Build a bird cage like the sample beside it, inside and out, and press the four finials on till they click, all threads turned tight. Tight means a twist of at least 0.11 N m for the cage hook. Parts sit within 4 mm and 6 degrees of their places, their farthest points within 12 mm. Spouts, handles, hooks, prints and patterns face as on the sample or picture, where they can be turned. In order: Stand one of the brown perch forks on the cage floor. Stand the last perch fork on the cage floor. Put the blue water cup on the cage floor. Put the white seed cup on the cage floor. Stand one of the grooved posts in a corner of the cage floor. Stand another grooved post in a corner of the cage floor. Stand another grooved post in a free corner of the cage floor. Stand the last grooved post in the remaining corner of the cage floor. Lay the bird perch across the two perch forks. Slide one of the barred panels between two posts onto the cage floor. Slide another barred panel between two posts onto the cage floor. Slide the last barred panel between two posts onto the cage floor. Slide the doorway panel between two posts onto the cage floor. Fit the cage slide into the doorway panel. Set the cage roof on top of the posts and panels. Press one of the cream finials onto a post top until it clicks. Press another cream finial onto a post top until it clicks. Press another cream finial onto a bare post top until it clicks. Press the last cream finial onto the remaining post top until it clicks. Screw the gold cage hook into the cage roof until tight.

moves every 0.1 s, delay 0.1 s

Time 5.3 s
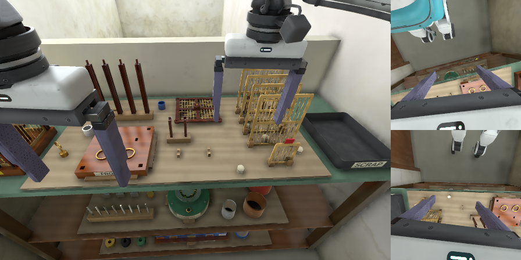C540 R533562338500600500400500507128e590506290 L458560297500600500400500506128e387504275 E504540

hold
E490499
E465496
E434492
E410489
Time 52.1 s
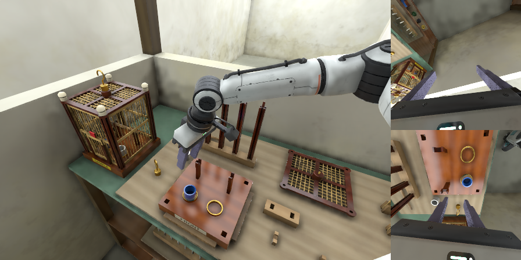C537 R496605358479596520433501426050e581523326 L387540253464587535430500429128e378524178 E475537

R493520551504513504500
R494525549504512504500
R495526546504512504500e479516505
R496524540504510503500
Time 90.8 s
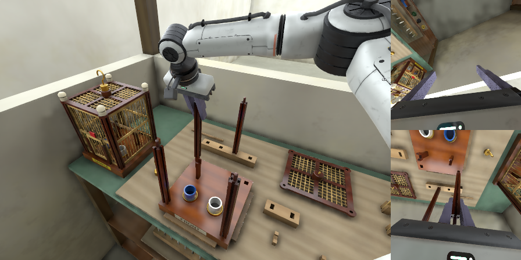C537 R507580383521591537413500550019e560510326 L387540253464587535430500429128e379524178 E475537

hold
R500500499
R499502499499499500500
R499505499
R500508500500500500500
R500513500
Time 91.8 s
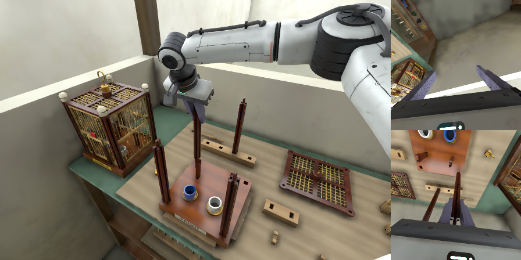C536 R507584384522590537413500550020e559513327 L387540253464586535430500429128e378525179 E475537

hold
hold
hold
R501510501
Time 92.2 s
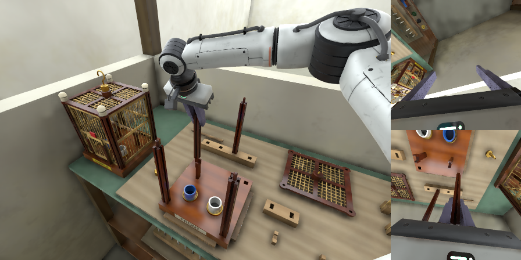C536 R507587383521590537413500550020e559514328 L387540253464587535430500429128e378525179 E475537

R501503502
R501495502e502494498
R501486502
R501480501
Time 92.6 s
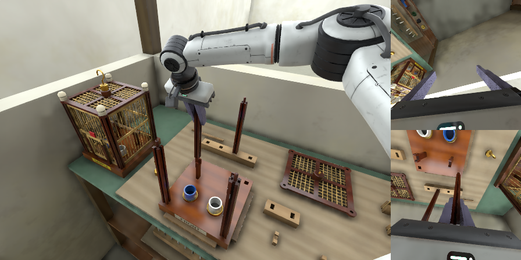C537 R507585383521591536413500550020e560513326 L387540253464587535430500429128e379524177 E475537

R501481500
R500483501
R501486501
R500492500
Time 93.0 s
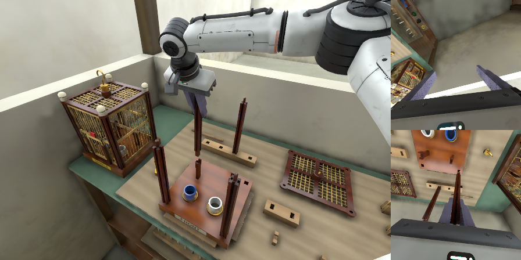C537 R508577384521591536413500550019e561510325 L387540253464587535430500429128e379524178 E475537

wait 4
R500500500
hold
hold
R500506500
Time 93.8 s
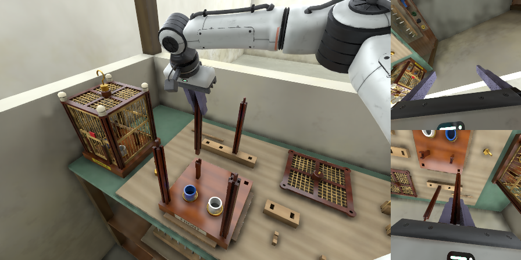C537 R508576384521591537413500550019e560509325 L387540253464587535430500429128e379525178 E475537

R499513499501500500500
R499517499
R499518499501500500500
R500515498e498503501
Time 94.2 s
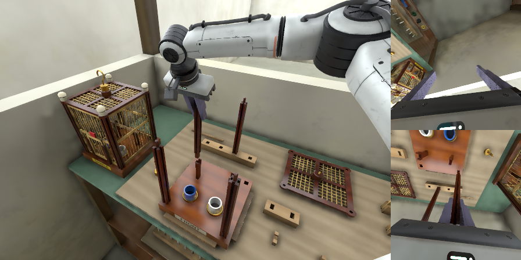C537 R507582383521590537413499550019e561511326 L387540253464587535430500429128e379525178 E475537

R500510499
R500504500
hold
R500500500
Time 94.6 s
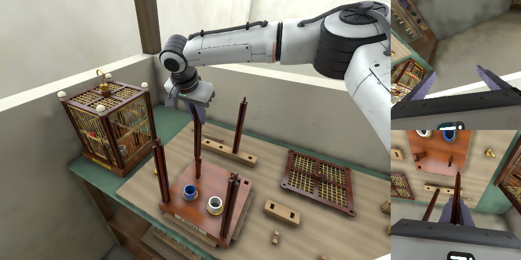C537 R507585383521590538413499550019e560512326 L387539253464587535430500429128e379524178 E475537

hold
hold
R500501500500501499500
R499503499
R499506499
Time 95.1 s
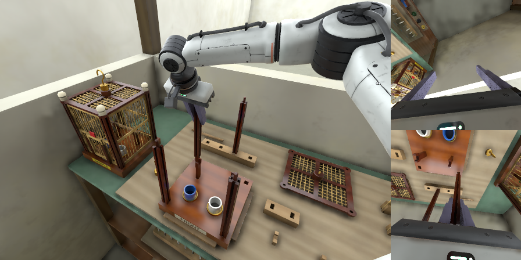C537 R507585383522590538414500550019e560512326 L387539253464587535430500429128e378524178 E475537

R500509500
R501513500
R501518500
R501524501
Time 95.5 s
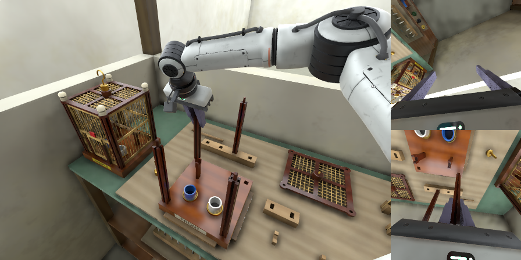C537 R507588383522590538414500550019e559513327 L387539253464587535430500429128e378524178 E475537

R501527501
R501521501
R501514501
hold
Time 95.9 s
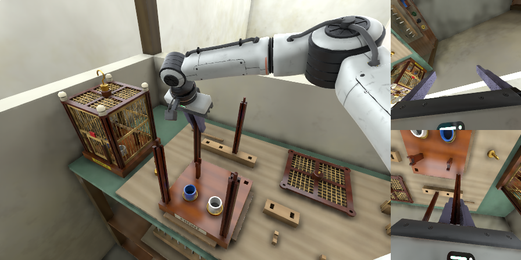C537 R507593383522590538414500551020e559516328 L387540253464587535430500429128e378524178 E475537

hold
R501506501
R501502501499500500522
hold
R500501500500500500500
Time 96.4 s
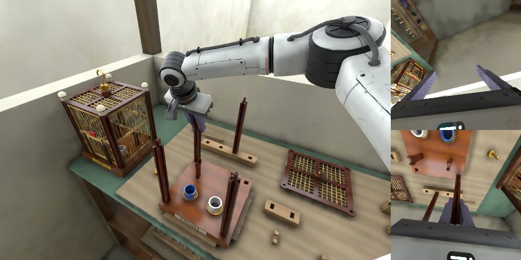C537 R507593383522590537414500551019e559516328 L387539253464587535430500429128e379524178 E475537

hold
hold
hold
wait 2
R501491500e501493498
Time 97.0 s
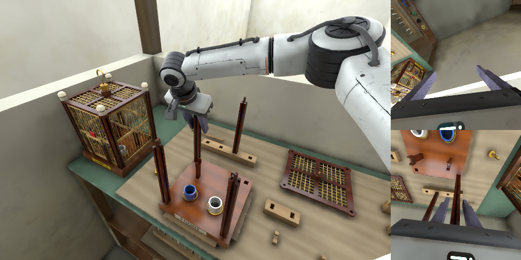C537 R507593383522590537414500551042e559516327 L387539253464587535430500429128e379524178 E475537

R501480500e502489497
R500467499e502485495
R500459500e501482494
R500452500e500481493
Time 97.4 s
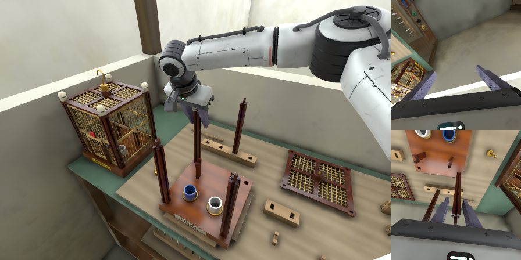C537 R507585383522590538414500551042e560512326 L387539253464587535430500429128e378524178 E475537

R502449500500500500504e500480492
R509450502e504481491
R518455505e510484492
R533472508e524492495
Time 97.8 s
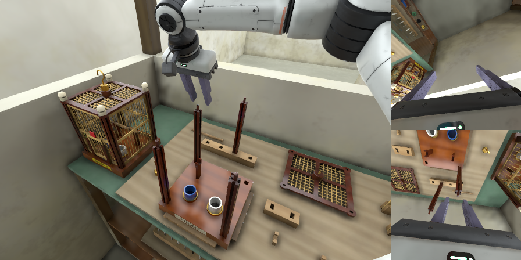C537 R509563383522590538414500550042e561503323 L387540253464587535430500429128e379524178 E475537

R545490510499500500500e536499496
R550505510e541505496
R548515508e540510496
R539522505500500500500e535512496
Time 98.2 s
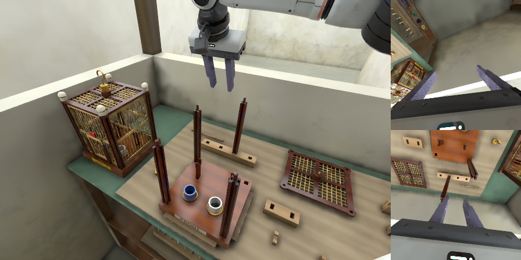C537 R527557387521590537413500550046e575502321 L387540253464587535430500429128e378524178 E475537

R530526504
R521522502
R513514501
R506506500
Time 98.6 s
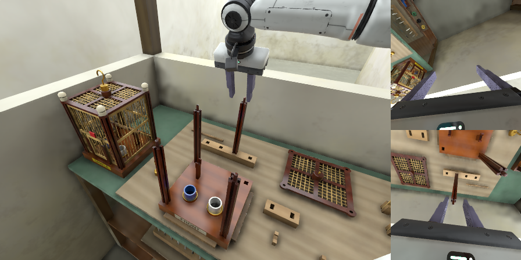C537 R541567389521591537413500550046e587508319 L387540253464587535430500429128e378524178 E475537

R501502500
hold
hold
hold
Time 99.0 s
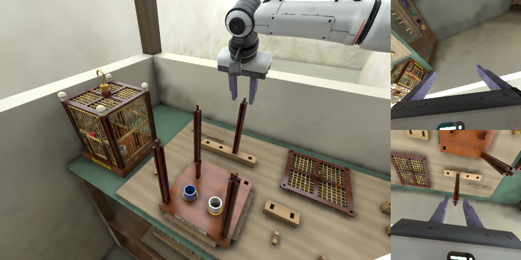C537 R543568389521590537413500550046e589509319 L387540253464587535430500429128e379524178 E475537

R502509503
R504519507499499500500
R506528511
R506532514
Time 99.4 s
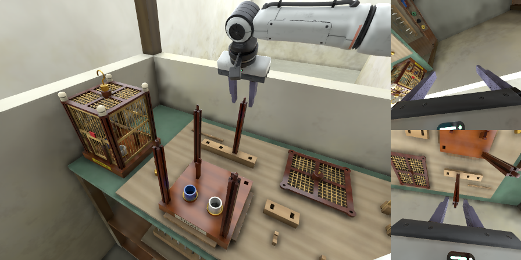C537 R543572391521591536413500550046e589510320 L387540253464587535430500429128e379524178 E475537

R507530512e499510504
R506525510
R504518507
R503513505
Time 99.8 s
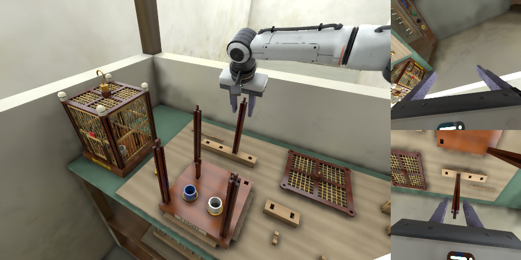C537 R546585396521591536413500549046e588515322 L387540253464587535430500429128e379525178 E475537

R502506503
hold
hold
R499500500500500500460
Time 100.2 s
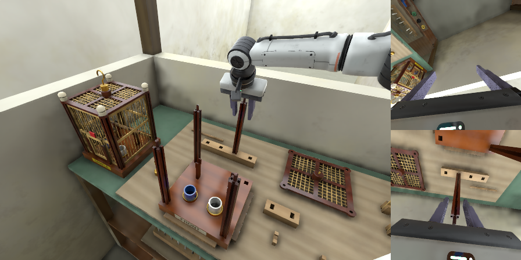C537 R547589397521591536413500549046e588517323 L387540253464587535430500429128e379525178 E475537

R499500500500500500460
R500500499500500500460
hold
R500500500
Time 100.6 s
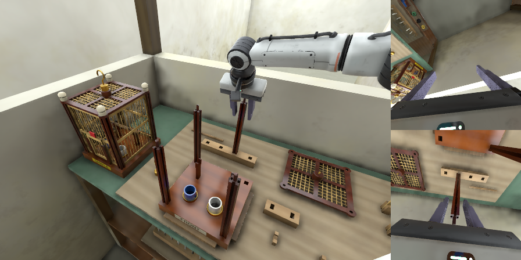C537 R547589397521591536413500549037e588517323 L387540253464587535430500429128e379525178 E475537

R500500500500500500473
hold
hold
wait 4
R500491500
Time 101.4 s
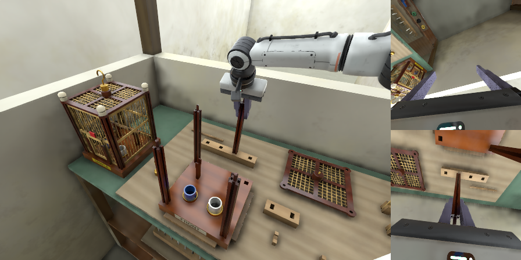C537 R547589397521591537413500549019e588517323 L387540253464587535430500429128e379524178 E475537

R500482499
R500474492
R502472483
R503477467e519489487
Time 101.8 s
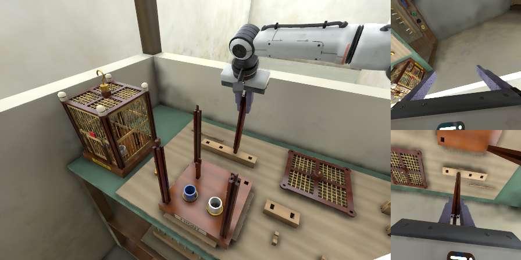C537 R547580395521591537413500549019e589515321 L387540253464587535430500429128e379524178 E475537

R505484456e526491483
R506488451e527496483
R505491450e524499484
R504493454e520500486
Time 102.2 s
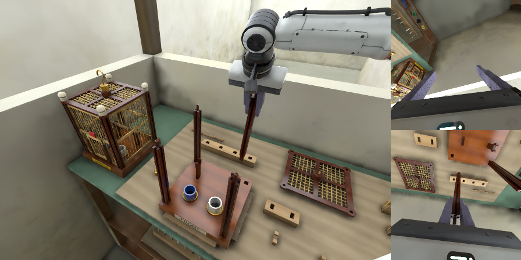C537 R549573375520590537413499549019e600511315 L387540253464587535430500429128e378524178 E475537

R504494461e516501489
R503496472e511500492
R502498482
R501499491
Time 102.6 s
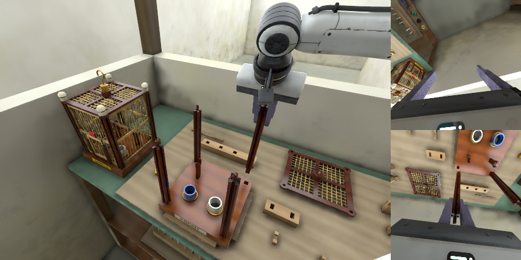C537 R551571360521591537413500549019e607512310 L387539253464587535430500429128e378524178 E475537

hold
hold
hold
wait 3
R499506499
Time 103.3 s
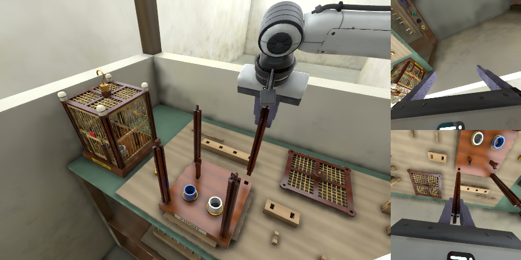C537 R551570359521591536413500549019e608512309 L387540253464587535430500429128e379524178 E475537

R499512497500500501500
R499515497500501501500
R498516498
R498514499
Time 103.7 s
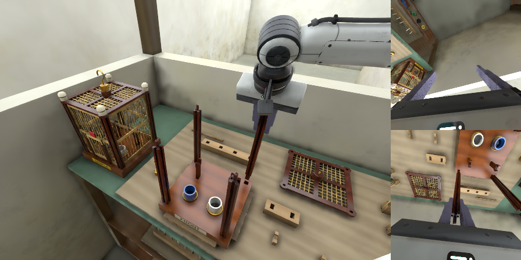C537 R551576358521591536414499550019e608513309 L387539253464587535430500429128e378524178 E475537

R499510499
R500505500
hold
hold
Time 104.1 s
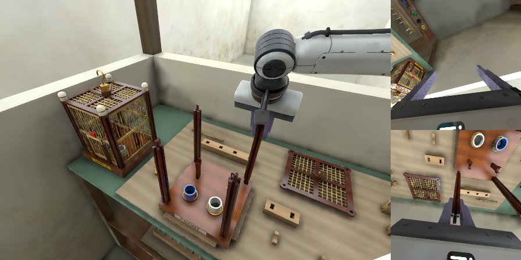C537 R550579358521591536414499550019e608515310 L387540253464587535430500429128e378524178 E475537

hold
R501500499
R501501499
R500505500501500499500
R500509500
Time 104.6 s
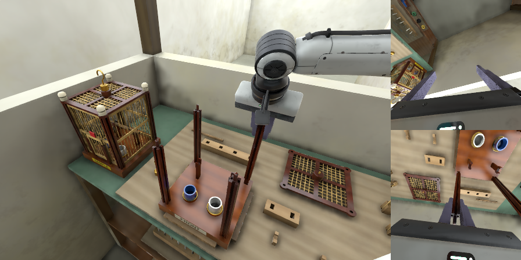C537 R550580358521591537414499550019e608515310 L387540253464587535430500429128e378524178 E475537

R500513500
R501517500
R501523501
R501525501
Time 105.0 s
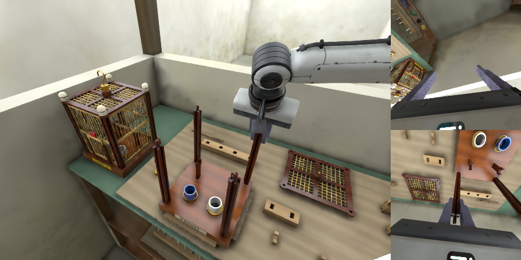C537 R550584358521590537413500550019e608516311 L387540253464587535430500429128e379524178 E475537

R501518501
hold
hold
hold
R501506500e501499499
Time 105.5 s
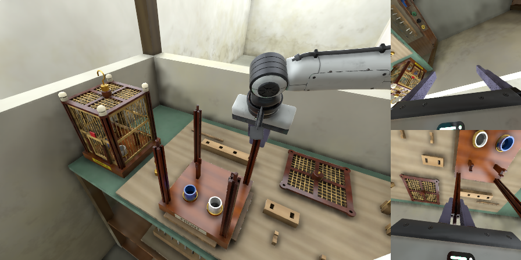C536 R550587358522590538413500550019e607517312 L387540253464587535430500429128e379525178 E475537

R501502500499500501522e501497498
R501501500
hold
R500500499
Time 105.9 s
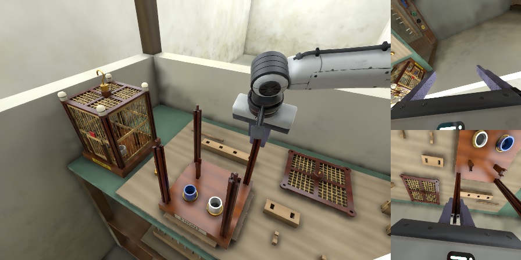C537 R550587358521590537413500550019e607516311 L387540253464587535430500429128e379524178 E475537

hold
hold
hold
hold
R500493500
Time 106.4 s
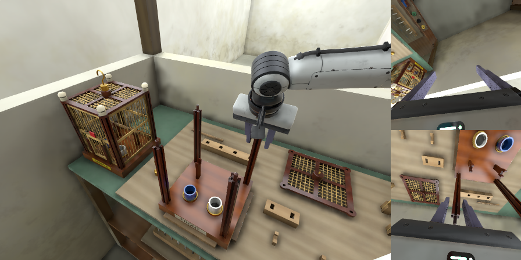C537 R550587357521591537413500550041e608517311 L387540253464587535430500429128e379524178 E475537

R500485500
R500475500
R500467500500500500492
R500461500
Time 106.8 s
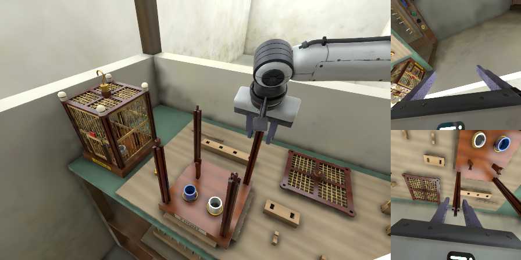C537 R550581357521591537413499550041e608515310 L387540253464587535430500429128e379524178 E475537

R500459501
R500462501e495484496
R500469500500500499500
R500478500
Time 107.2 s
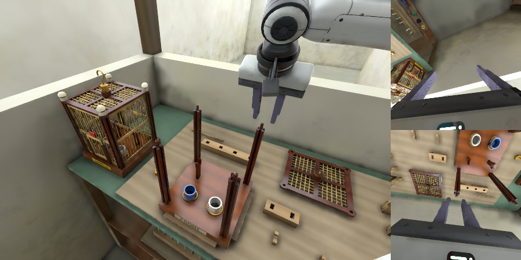C537 R550563358520591537413499550033e607509308 L387540253464587535430500429128e378524178 E475537

R500486500
R500494500
hold
R500500500
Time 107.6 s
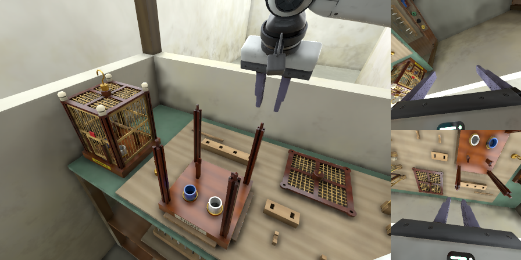C537 R550556357521591537413500550033e606507308 L387539253464587535430500429128e379524178 E475537

hold
B500500501
B500500507
B500500519
R499500500 B500500533
L499500499 B500500545
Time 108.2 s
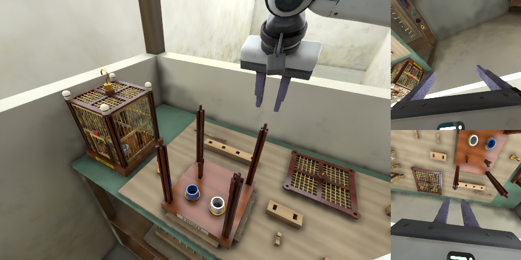C537 R550556357521591537413500550033e606507308 L387539253464587535430500429128e378524178 E475537

R499500500 B500500555
R499500500 L500500499 B500500563
L500500499 B500500569
R499500500 B500500572
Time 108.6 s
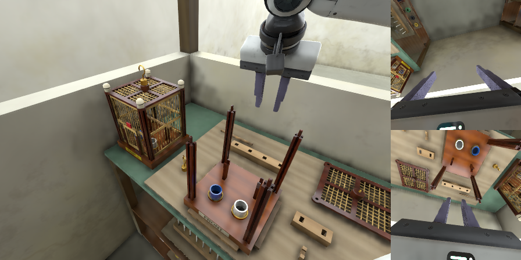C537 R550556358521591537413500550033e606507308 L387539253464587535430500429128e378524178 E475537

B500500572
B500500569
B500500564
B500500557
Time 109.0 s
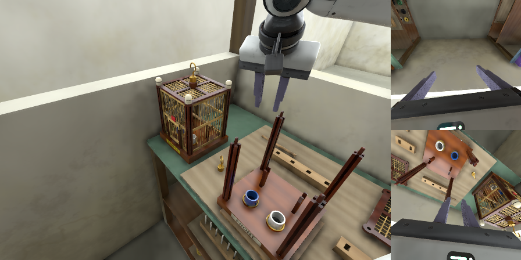C537 R550556358521591537413500550033e606506308 L387539253464587535430500429128e379525178 E475537

R501500500 B500500547
B500500535
B500500523
R501500500 L501500501
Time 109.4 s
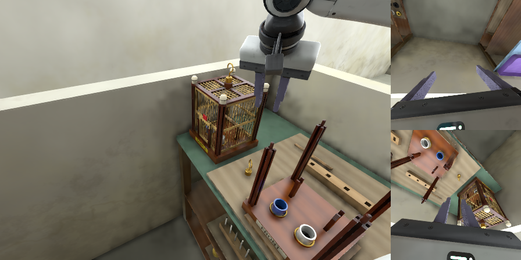C537 R550556358521591537413500550033e606506308 L387539253464587535430500429128e379525178 E475537

R502500500 L501500502 B508500501
B523500499
B538500500
B546500500
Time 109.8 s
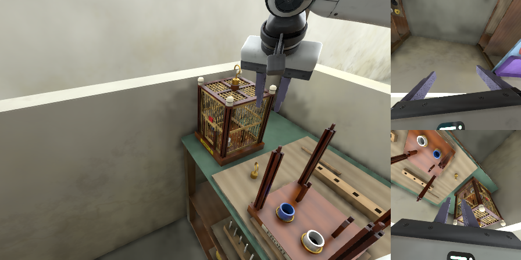C536 R550556358521590537413499550033e605507309 L387539253464586535430500429128e378524179 E475537

B545500500
B536500500
B520500500
B505500495
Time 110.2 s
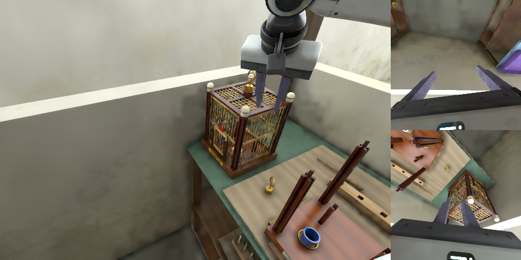C537 R551556357521591537413500550033e606507307 L388539253464587535430500429128e379524177 E475537

B498500481
B498500465
R501501501 L500500502 B499500455
B500500456
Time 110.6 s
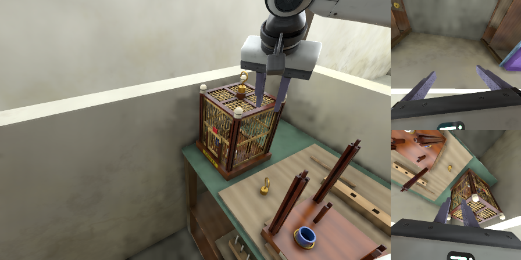C536 R550556358521590537413500550033e606507308 L388539253464587535430500429128e378524178 E475537

B500500467
B500500485
R498500500 L499500499
R498500500
